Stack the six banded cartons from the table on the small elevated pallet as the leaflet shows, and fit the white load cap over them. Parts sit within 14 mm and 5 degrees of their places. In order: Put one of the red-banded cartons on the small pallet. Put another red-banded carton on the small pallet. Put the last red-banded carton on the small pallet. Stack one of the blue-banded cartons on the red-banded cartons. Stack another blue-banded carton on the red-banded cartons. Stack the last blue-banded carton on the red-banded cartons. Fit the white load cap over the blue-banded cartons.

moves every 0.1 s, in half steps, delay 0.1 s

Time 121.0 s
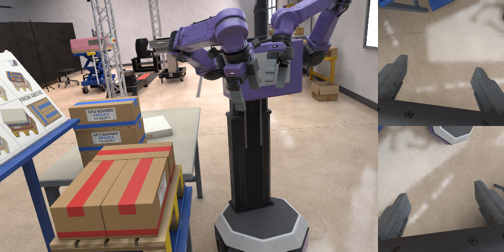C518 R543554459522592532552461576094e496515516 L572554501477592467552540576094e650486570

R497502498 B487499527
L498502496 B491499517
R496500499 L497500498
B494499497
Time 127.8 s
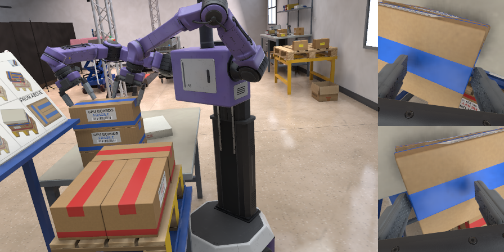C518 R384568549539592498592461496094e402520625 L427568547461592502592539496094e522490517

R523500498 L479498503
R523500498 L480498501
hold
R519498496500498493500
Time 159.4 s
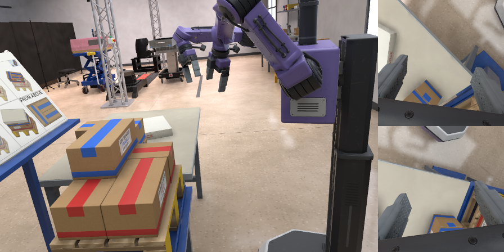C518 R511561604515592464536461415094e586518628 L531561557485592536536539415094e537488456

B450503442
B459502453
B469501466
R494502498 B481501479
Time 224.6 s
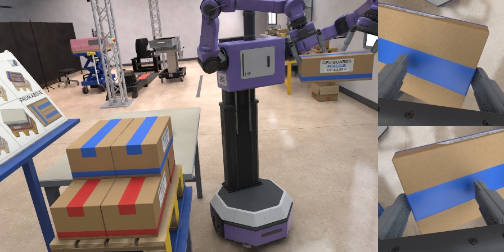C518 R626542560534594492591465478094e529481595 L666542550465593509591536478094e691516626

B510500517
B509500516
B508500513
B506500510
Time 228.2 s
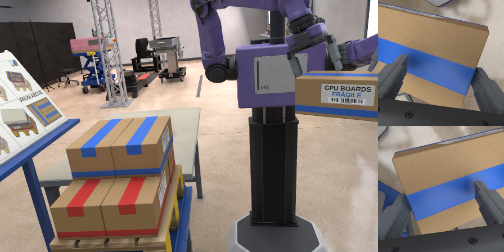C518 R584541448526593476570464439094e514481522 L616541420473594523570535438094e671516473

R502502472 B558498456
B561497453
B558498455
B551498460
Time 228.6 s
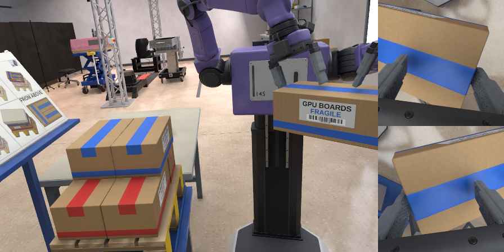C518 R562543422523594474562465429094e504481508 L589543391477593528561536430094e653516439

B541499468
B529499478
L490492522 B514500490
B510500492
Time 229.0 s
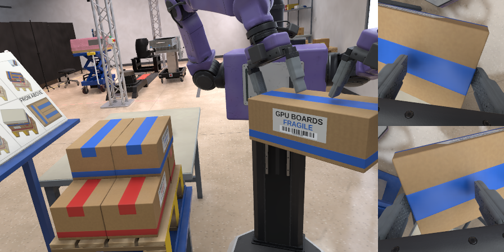C518 R549543411521594472557465425094e497481501 L574543378479593529557536426094e642516422

L496488528 B519499484
R513490494 B534499472
R498500477 L473504504 B547498464
R494504472 B556498458
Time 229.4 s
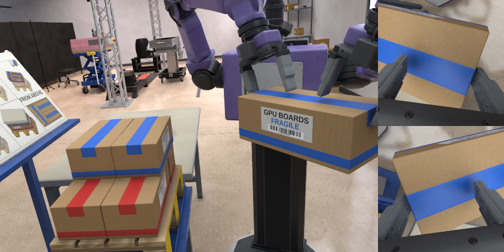C518 R538542404519593470551464422094e491481495 L561542369480593530551536422094e630516406

B560497454
B559497455
B553498459
B544498468
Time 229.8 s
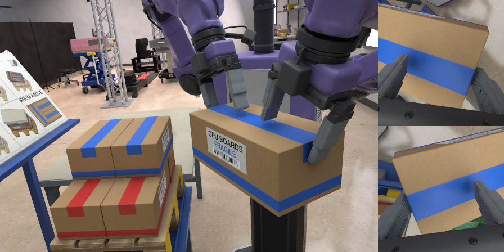C518 R510543387515594468540465416094e477481485 L529543349485593533540536416094e603516378

B531499476
B516499488
R516490494 L500490526
hold
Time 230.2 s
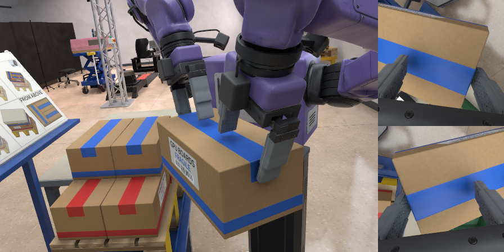C518 R501543382514594468537465414094e472481481 L517543343487593534537536414094e593516369

hold
hold
R499496483
hold
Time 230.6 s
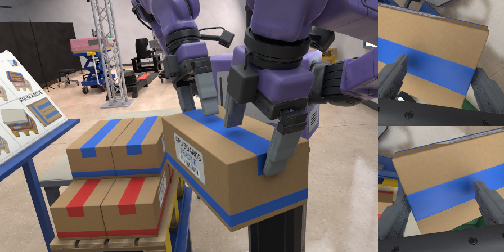C518 R502543383514594468537465414094e473481482 L518543344486593533537536414094e593516370

hold
hold
hold
hold
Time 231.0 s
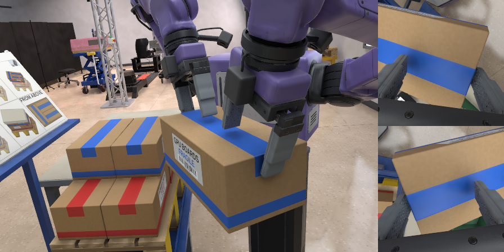C518 R502542383513594467537465414094e473481482 L518542345486593533537536414094e593516370

hold
hold
hold
R500492493491498496500 L487494527507500504500
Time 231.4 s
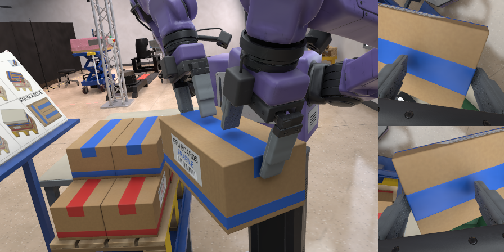C518 R502543383514594468537465414094e473481482 L518543344486593533537536414094e593516370

R489492498491496496500 L481494533507496504500
R467494507492488494500 L467496546507490504500
R448494516492482494500 L456494560508482506500
R427494526493474496500 L442494577508476506500
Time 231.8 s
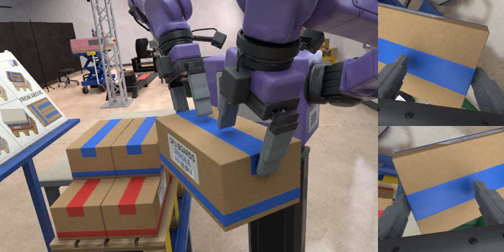C518 R497543385516594468541465416094e468482484 L515543348485594532541535416094e594516370

R413492534493468496500 L433492587508470506500e501494503
R405492538493466496500 L426494595508466506500e495490504
R403494539492464494500 L423494598508466506500e492490504
R404496537492464494500 L422494600507464507500e488486507
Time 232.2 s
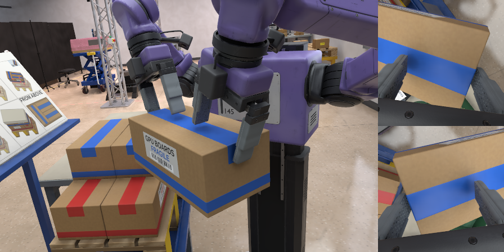C518 R481542392521594472556465425094e456486491 L506543358479593528556535425094e594514371

R404496537492462494500 L421492601507464507500e485484509
R406496537494462494500 L421492601507464507500e475480512
R409494536494462494500 L418492602507464507500e468478515
R411496537494464494500 L418494602507464507500e465474517
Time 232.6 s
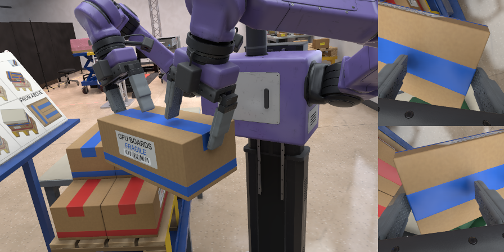C518 R464542399527594477570465438094e446493496 L495542371473593523570535438094e591510373

R412496535494462494500 L416494602507464507500e460472521
R415494535494462494500 L416494602506464506500e454470527
R416496536496462492500 L416494602504464508500e449468531
R419494535494462491500 L414494601504462508500e444468537
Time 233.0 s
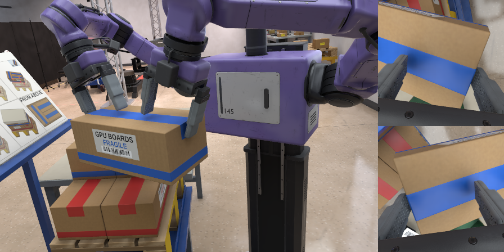C518 R448542406531594483581465454094e440499498 L484543385469594517581535454094e584505377

R420496534494462491500 L411494602506462509500e441466542
R422496535496460492500 L410494601506462509500e434466550
R423496533496460492500 L408492600503462509500e431468557
R429496532496462492500 L410492596503462509500
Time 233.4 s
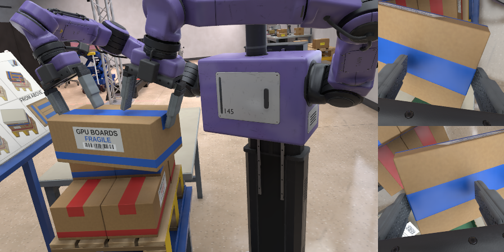C518 R432542412534594490589465471094e437504498 L472542399466594510589535471094e573499385

R434496531497464491500 L413494591503464509500
R449496526498468492500 L424494579503470509500
R463498519498474492500 L435494562502476511500
R485500509497482493500 L454498541502484511500
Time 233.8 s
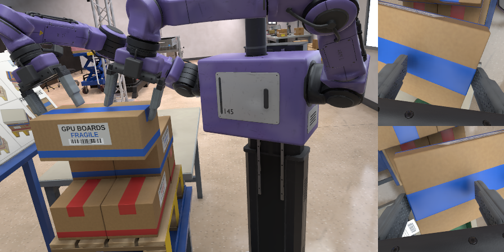C518 R419542418536593496592464487094e436506494 L461543411465594505593535487094e563495395

R501508503 L467506524502490511500
R513528499 L480526513e491508496
R519552496 L486550507e495514485
R519584496e473540518 L487580506e495522478
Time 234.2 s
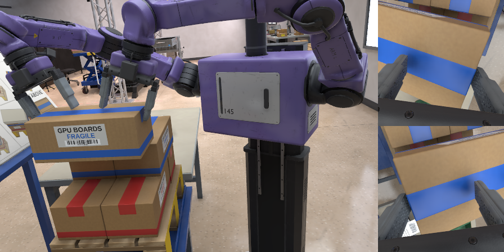C518 R417546419535594497593465491094e435508494 L459547414465594503593535491094e561496397

R519606496 L485600505e493524478
R519612496 L486608503e489526481
R522604495 L486600503e487526484
R524580497 L488578504e489522488
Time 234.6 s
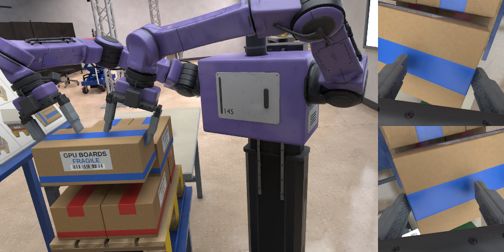C518 R416563419535594497593465491094e431515497 L458564414465593503593535491094e559500394

R524556497 L489552505e491516492
R524530497 L488526504
L488508504
hold
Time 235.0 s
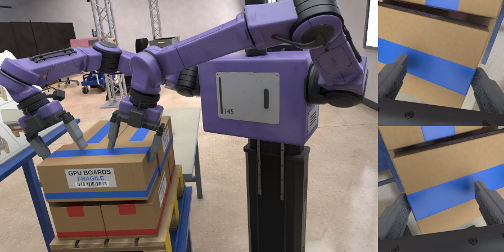C518 R417570419535594497593465491094e429518498 L458571414465594504593535491094e558502393

hold
hold
R524498497499496490500 L489494505501496510500
R527500499499494490500 L493494510501494510500
R528504504 L493498514
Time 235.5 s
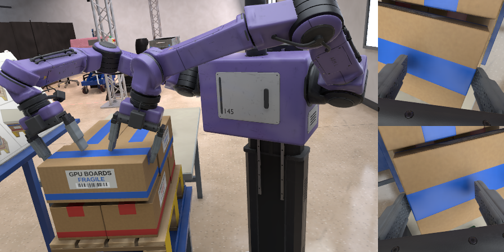C518 R417571419535594498593465492094e429518498 L459572415465593503593536492094e558501393

R527508506498494492500 L493502517
R524512507 L490508515
R522516503 L486510510
R522514500 L487510506
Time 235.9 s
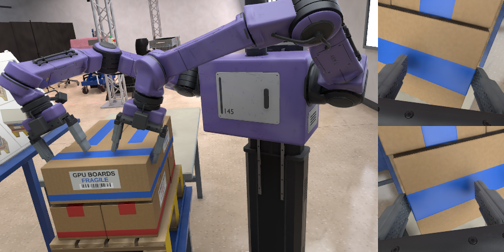C518 R418573420535594498593465493094e429519500 L460574417464593502593536493094e558500394

R521512497 L486506503
hold
hold
hold
R516502498 L493498500
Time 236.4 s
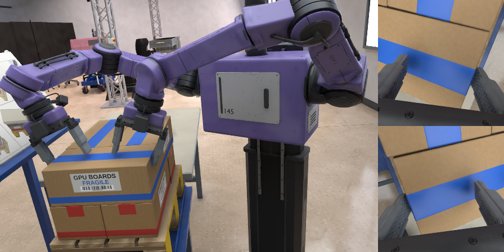C518 R418574420534594498594466494094e429519500 L460575417464593503593536493094e557501394

R508502498 L502498501
R497500498 L512498500
R488498500 L520496499
R486488500 L520486499e524490489
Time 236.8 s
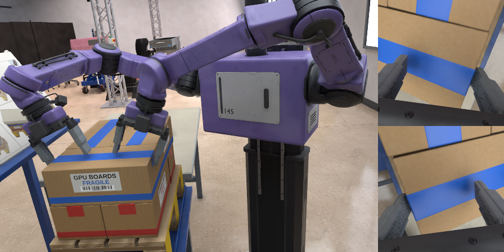C518 R417574420537593498593463494094e429520499 L461575417462592503592538493094e559499394

R487472501 L516470498e522490493
R494450501499500497500 L507450500e518488498
R499434502 L504434501e517484504
R500430500 L503432499e516484505
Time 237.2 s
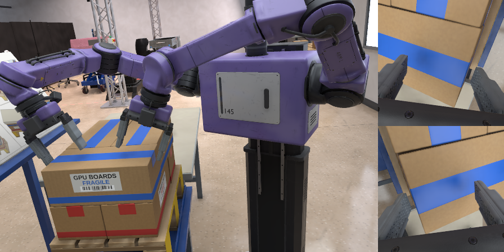C518 R416568420539592498592461494094e430518498 L463568417461592503592540494094e563497393

R503440499 L505440496e515486503
R511458495500504500500 L514458490500502500500e519492493
R517478492500508500500 L525476480500506500500
R529490488500512500500 L543490468500512500500
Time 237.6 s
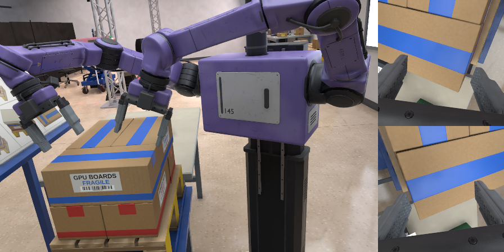C518 R417560420539592497592461493094e431515497 L464560416461592503592540493094e566496393

R542496484500516500500 L557496456500516500500
R553498482500518500500 L575500444501520498500e576516447
R561498480500522500500 L585500436501522498500e586524442
R566500479500524500500 L588500431501524498500e591532442
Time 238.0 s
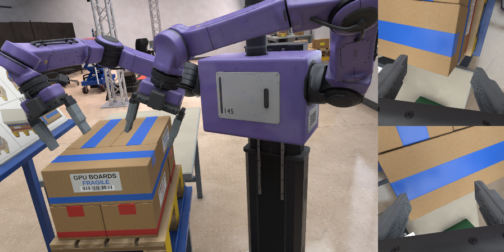C518 R424560417538592493591461484094e431513500 L475560408461592507590540484094e577497385

R566500479500524500500 L587502430500524500500e593536446
R568500480500524500500 L588502429498524499500e593538454
R568498480498524499500 L586502427498524499500e590540461
R570498481498524499500 L587502426499524497500e587542466
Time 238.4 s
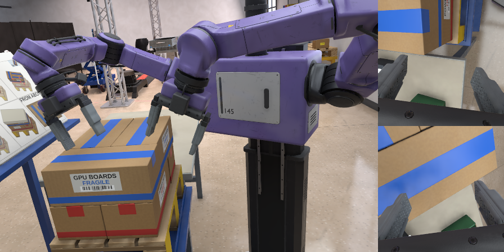C518 R435560414537592489588462472094e432511502 L488560397462592512587540472094e592503377

R571498482499524497500 L586500425501524498500e584542474
R573500484501524498500 L583500425501524498500e579544478
R575500485500524500500 L583502425501524498500e575544485
R575500485500524500500 L581502424501524498500e570542489
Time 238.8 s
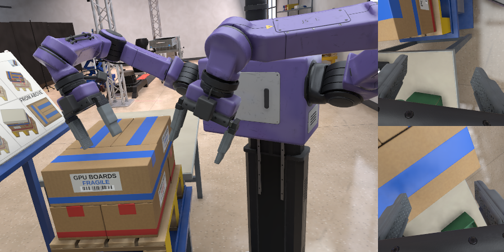C518 R446560411535592484583461460094e433508504 L502560385464592517583540461094e605510373

R576498486498524499500 L580502423498524499500e565540492
R576498486498524499500e511482502 L580500423498524499500
R578500487498524499500e511482498 L578500422498524499500
R578500487500524500500 L576500421501524498500
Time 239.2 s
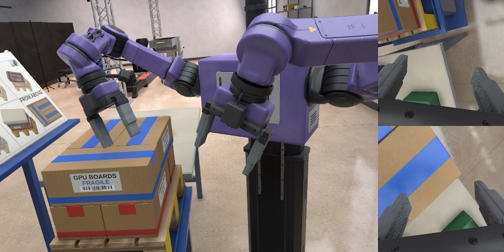C518 R458560408532592479577461450094e435505504 L514560372466592521577540450094e616517372

R580500488500522500500 L575502420501524498500
R583498487500522500500 L573502419501524498500
R584500489500524500500 L572502420498526499500
R587500488498524499500 L569500421498526499500
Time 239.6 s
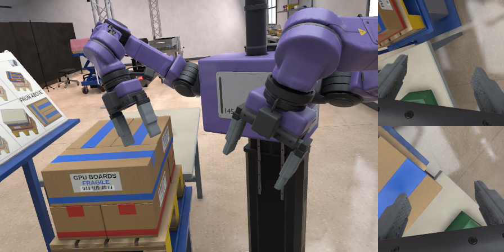C518 R471560406529592475570462440094e439500502 L526560360470592526570540440094e621520372

R587500488498524499500e534464482 L569500421498524499500e511518498
R587500488498524499500e537464477 L566500421501524498500e505518496
R589500489501524498500 L565500420501524498500
R591500488501524498500 L563500419500524500500
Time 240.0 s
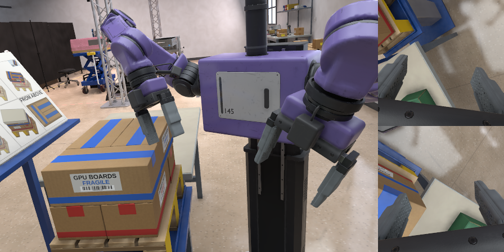C518 R485560404526592471561461431094e445494499 L536560347474592530561540431094e623523372

R594500488500524500500 L562500421498524499500
R594498488498524499500 L562502421498524499500
R594500488498524499500e569456469 L559500422498524499500
R595500486498522499500e573460469 L556500422500524500500
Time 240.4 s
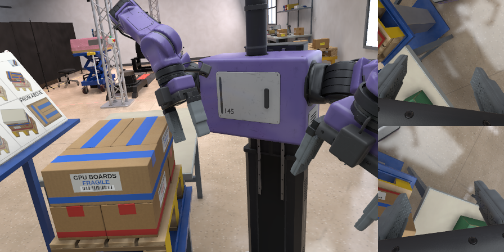C518 R500560402522592468551461424094e456486494 L546560334478592533551540424094e621523371

R594500488500522500500e577464467 L552500424498522499500
R587500488500520500500 L547502433498520499500
R576500490500518500500 L540500443498518499500
R558500493498514499500 L529500459498514499500
